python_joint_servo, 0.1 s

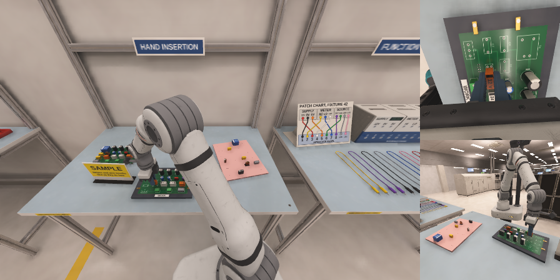R joints -31 30 105 0 45 138, 509 270 52, 1 0 -100, 96 -30 1, 12. Torso joints 474. Base. Head -17 38. Camera 6 124 658, 75 -24 -61, -30 -95 0
arm.servo_j([-0.542, 0.528, 1.828, -0.001, 0.778, 2.413])
arm.gripper.move(0.012)
torso.move(0.474)
base.move(0.000, 0.000, 0.000)
head.move(-0.304, 0.660)

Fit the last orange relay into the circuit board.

arm.servo_j([-0.541, 0.540, 1.835, -0.001, 0.759, 2.412])
arm.gripper.move(0.000)
